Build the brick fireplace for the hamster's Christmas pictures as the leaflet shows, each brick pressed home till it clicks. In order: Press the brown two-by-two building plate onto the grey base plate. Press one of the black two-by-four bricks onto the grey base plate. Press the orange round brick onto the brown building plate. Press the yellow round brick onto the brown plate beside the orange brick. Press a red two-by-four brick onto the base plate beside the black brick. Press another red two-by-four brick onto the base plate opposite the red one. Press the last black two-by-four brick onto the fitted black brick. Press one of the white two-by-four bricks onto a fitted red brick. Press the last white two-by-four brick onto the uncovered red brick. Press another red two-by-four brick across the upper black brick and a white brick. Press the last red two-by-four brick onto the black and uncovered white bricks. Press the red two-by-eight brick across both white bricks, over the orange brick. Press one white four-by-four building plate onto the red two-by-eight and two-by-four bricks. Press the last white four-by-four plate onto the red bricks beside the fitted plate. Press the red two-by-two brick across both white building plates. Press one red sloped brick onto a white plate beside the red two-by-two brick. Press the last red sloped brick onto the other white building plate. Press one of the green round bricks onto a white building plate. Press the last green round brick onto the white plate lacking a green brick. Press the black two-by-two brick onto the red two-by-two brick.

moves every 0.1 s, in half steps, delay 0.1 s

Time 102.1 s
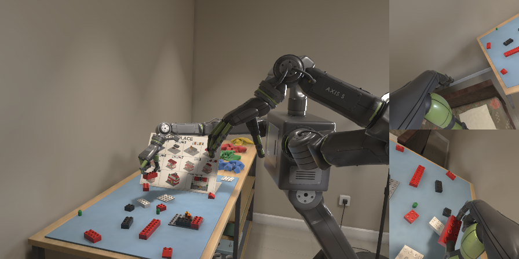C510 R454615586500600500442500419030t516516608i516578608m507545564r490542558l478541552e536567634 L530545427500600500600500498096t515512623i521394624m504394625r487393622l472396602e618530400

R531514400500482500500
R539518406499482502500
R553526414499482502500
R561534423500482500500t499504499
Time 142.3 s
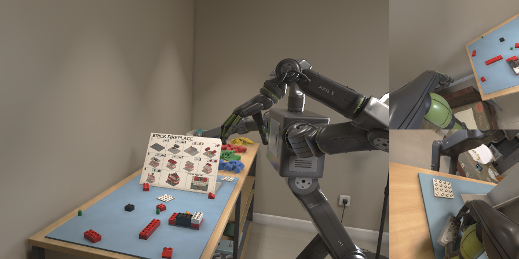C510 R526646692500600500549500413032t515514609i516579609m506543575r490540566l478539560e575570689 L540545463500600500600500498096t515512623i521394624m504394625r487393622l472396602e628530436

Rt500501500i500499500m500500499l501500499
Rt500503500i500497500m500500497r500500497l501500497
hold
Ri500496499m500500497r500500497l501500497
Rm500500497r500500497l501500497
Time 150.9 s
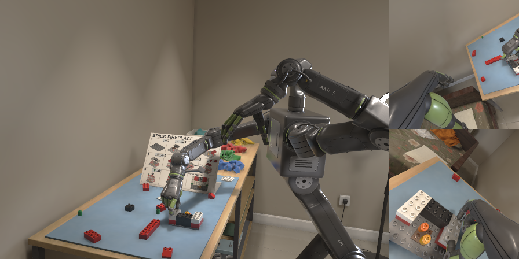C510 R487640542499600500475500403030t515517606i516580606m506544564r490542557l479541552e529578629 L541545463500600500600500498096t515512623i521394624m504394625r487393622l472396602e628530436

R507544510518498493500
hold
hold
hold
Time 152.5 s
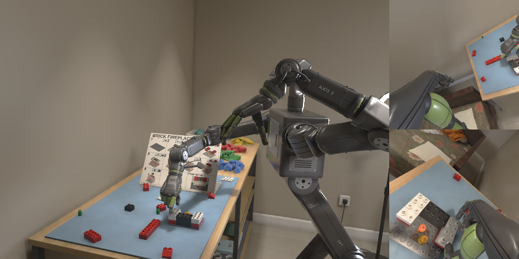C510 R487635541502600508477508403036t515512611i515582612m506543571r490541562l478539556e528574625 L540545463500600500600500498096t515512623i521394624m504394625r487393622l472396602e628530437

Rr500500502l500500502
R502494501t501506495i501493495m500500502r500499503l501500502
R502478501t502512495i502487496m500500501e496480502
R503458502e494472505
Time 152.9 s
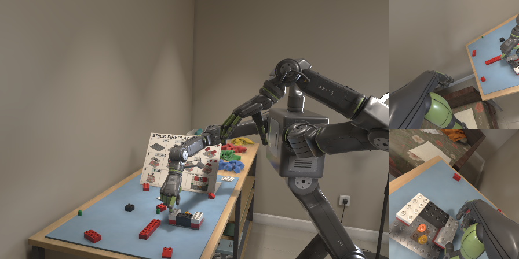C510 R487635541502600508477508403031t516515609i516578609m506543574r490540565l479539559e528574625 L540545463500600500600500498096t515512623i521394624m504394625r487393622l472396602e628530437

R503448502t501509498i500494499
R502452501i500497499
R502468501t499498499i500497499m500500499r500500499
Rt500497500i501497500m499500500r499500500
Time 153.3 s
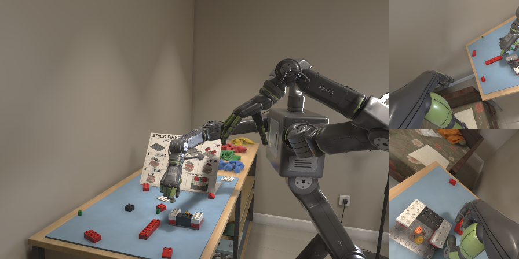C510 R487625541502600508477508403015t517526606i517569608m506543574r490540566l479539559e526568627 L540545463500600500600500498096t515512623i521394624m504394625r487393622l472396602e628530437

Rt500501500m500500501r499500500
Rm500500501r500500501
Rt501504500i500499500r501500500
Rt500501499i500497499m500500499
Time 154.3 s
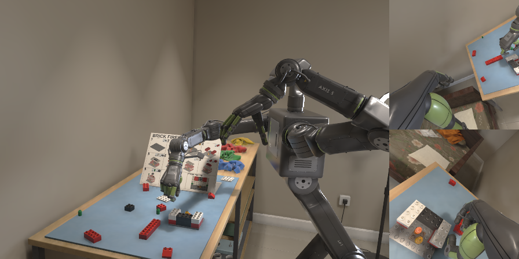C510 R487625541502600508477508403012t518528606i518566607m506543574r490540566l479539559e526568627 L540545463500600500600500498096t515512623i521394624m504394625r487393622l472396602e628530437

B503502503
B512507512
B524515524
B536523535
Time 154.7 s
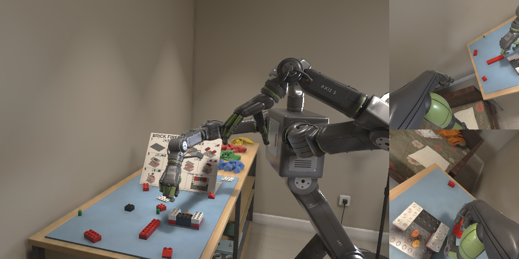C510 R485624537501600508479508403012t518528606i518566607m506543574r490540566l479539559e523568625 L541544460500600500600500500096t515512623i521394624m504394625r487393622l472396602e628530436

B544529543
B548532546
B549532547
B545530545
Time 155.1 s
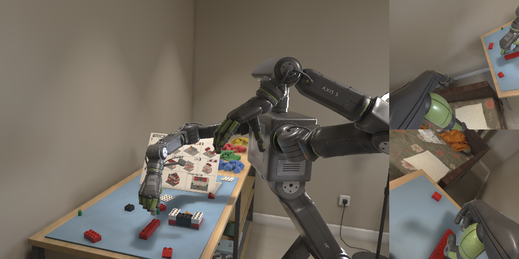C510 R471625511501600508490508401012t518528606i518566607m506543574r490540566l479539559e499568601 L534545441500600500599500511096t515512623i521394624m504394625r487393622l472396602e625530427

B539526539
B529519529
B517510517
hold
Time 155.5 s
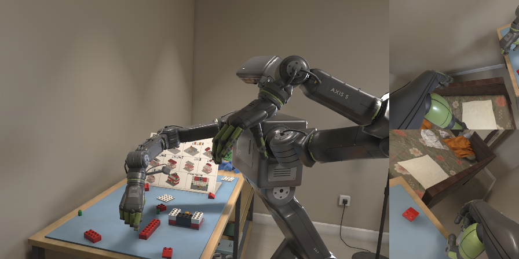C510 R460625482500600509502509400012t518528606i518566607m506543574r490540566l479539559e477567577 L531546419500600501597499524096t515512623i521394624m504394625r487393622l472396602e624530418

hold
hold
R501498498500502500500
R498502493
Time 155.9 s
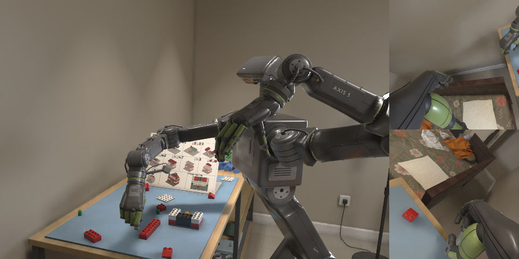C510 R461624483500600508503508400012t518528606i518566607m506543574r490540566l479539559e476567576 L533544421500600500597500524096t515512623i521394624m504394625r487393622l472396602e624529418

hold
hold
hold
hold
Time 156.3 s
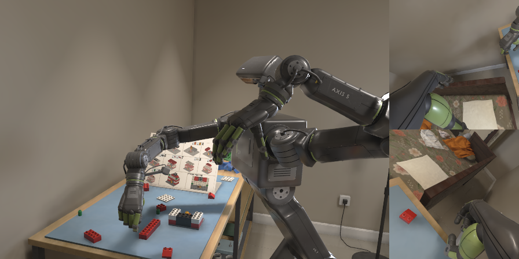C510 R460625481500600509502509400012t518528606i518566607m506543574r490540566l479539559e476568575 L532545419500600500597500524096t515512623i521394624m504394625r487393622l472396602e624530417

hold
R494488505500502500500
R482482511500504500500
R457494523497514500500
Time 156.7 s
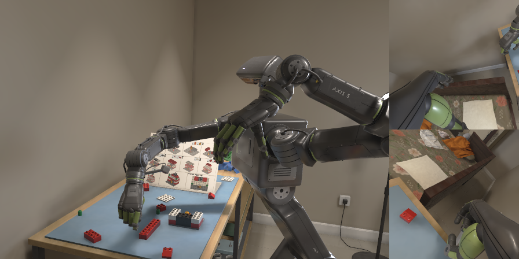C510 R459623482500600509501509400012t518528606i518566607m506543574r490540566l479539559e476567575 L532545420500600500597500524096t515512623i521394624m504394625r487393622l472396602e624530418

R436514537496526499500
R425526546494532501500
R419528546496534502500
R422526543496534502500
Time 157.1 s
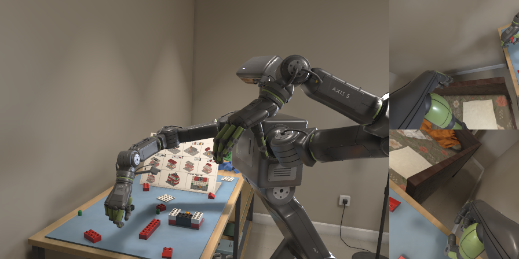C510 R445627490501600506482506402012t518528606i518566607m506543574r490540566l479539559e476569580 L532545420500600500597500524096t515512623i521394624m504394625r487393622l472396602e624529417

R420526542496534502500
R420526542495534504500e501506506 L502498501
R420528545495534504500
R424524543498532503500
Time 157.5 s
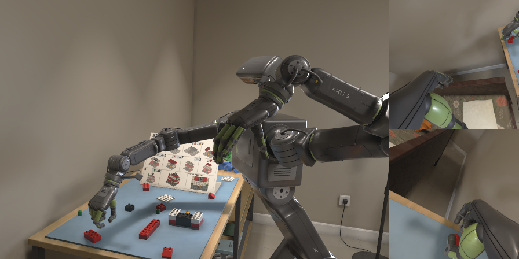C510 R427633499501600502457502410012t518528606i518566607m506543574r490540566l479539559e476571583 L532545420500600500597500524096t515512623i521394624m504394625r487393622l472396602e624530418

R432526539498528503500
R452522526498520503500
R475520516498514503500
R491512508
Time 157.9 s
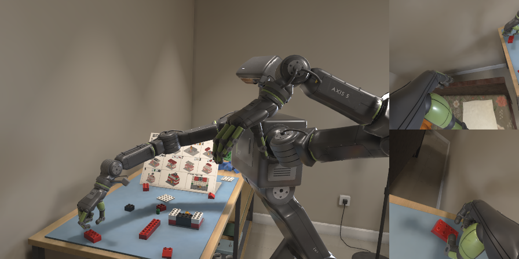C510 R414639505500600500441500419012t518528606i518566607m506543574r490540566l479539559e477574580 L532545420500600500597500524096t515512623i521394624m504394625r487393622l472396602e624530417

hold
hold
R502498501500500500500
hold
hold
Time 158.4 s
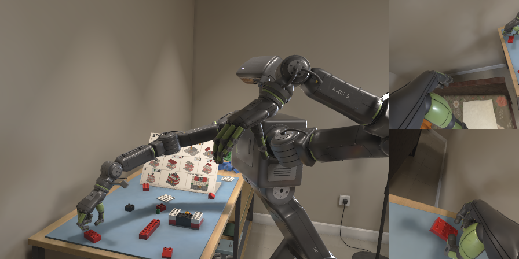C510 R413640506500600500440500420012t518528606i518566607m506543574r490540566l479539559e477575580 L532545420500600500597500524096t515512623i521394624m504394625r487393622l472396602e624530417

R505510496
R508522493500498500500
R508526496
R504520501
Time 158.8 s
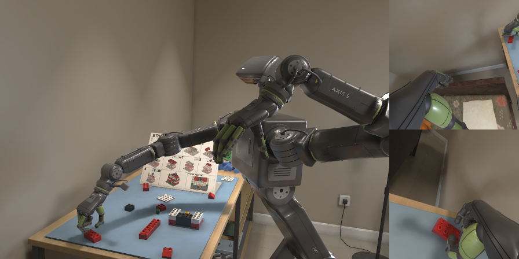C510 R414643505500600500440500420012t518528606i518566607m506543574r490540566l479539559e478577578 L532545420500600500597500524096t515512623i521394624m504394625r487393622l472396602e624530418

R500510503
R502502501
Rt499500500
Rt499505500i500496500
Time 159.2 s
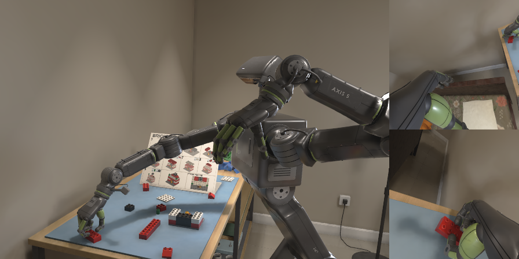C510 R414646505500600500440500420012t518528606i518566607m506543574r490540566l479539559e478578577 L532545420500600500597500524096t515512623i521394624m504394625r487393622l472396602e624530417

hold
Rt500504500i500496500
Rt501499499i500499500
Rt501501498i501497499m500500499r500500499l500500499
Rt501504498i501495498m500500497r500500497l500500497
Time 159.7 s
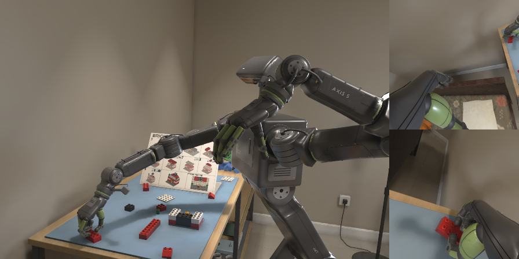C510 R414646505500600500440500420009t517530606i518564608m506543574r490540566l479539559e478578577 L532545420500600500597500524096t515512623i521394624m504394625r487393622l472396602e624530417

Rm500500497
Rt501505498i501494498m500500497r500500497
Rm500500497r500500497l501501498
Rm500500497l501501498
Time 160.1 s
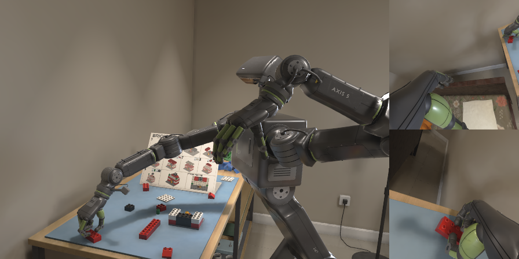C510 R414646505500600500440500420008t518530606i518564607m506543570r490540563l479540556e478578577 L532545420500600500597500524096t515512623i521394624m504394625r487393622l472396602e624530417

Rm500500497r500500497l501501498
R503496502t500505498m500500497r500501497l500500498
R502484501
R502468501t500505498m500500497r500501497l500500498
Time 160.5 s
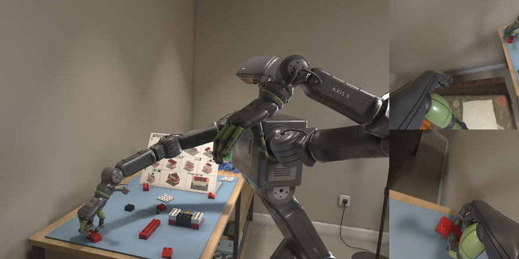C510 R414646505500600500440500420007t518531606i518563607m506543567r490540560l479541554e478578578 L532545420500600500597500524096t515512623i521394624m504394625r487393622l472396602e624530417

R514456505t500504499i500496499m500501498r500501498
R528452509t500502499i500498499m500501499r500502499l500501499e487468543
R534464511i500497499m500501502r500501501l500500501
R533478510t500503498m500500502
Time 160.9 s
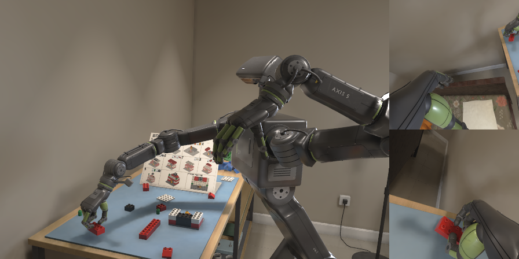C510 R418637505500600500440500420008t518531606i518563608m506544564r490542557l478541552e477574584 L532545420500600500597500524096t515512623i521394624m504394625r487393622l472396602e624530418

R520492507t500502499
Rm500500501r500500501l501500501
R502498501m500500501r500500501
Rr500500501
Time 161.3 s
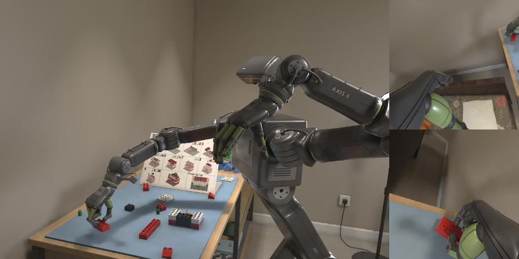C510 R421636506500600500440500420008t518531606i518563608m506544566r490542559l479541553e476572589 L532545420500600500597500524096t515512623i521394624m504394625r487393622l472396602e624530417

Rm500500501r500500501 B499501500
B493504500
B481511500
B467519500
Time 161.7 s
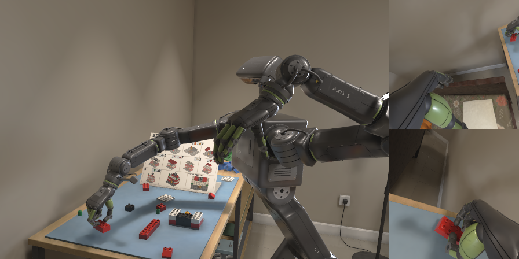C510 R423637506501600500440500420008t518531606i518563608m506544567r490542560l479541554e477572588 L533545419501600500597499524096t515512623i521394624m504394625r487393622l472396602e625530417

B457525499
B452528499
B452528500
B456525500
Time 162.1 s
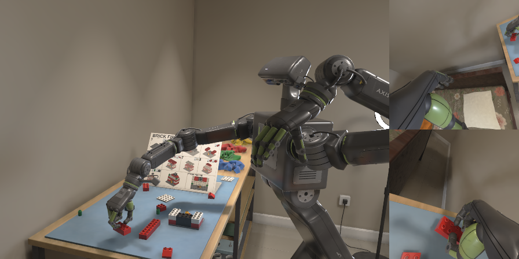C510 R445635500500600500440500420008t518531606i518563608m506544567r490542560l479541554e496571584 L556545413500600500597500524096t515512623i521394624m504394625r487393622l472396602e645530412

B467519500
B479513500
hold
hold
